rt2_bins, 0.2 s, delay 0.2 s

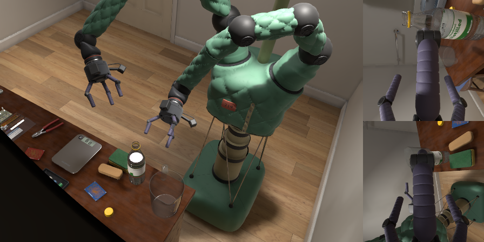R 557 -376 272, 41 71 -57, 33 -70 -64, 102. L 528 -178 176, 95 20 -22, -5 -62 -79, 102. Camera 1156 185 1034, -63 -29 -72, -49 87 8

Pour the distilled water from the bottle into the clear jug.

0 135 123 104 156 116 99 0 133 121 112 133 122 128 0
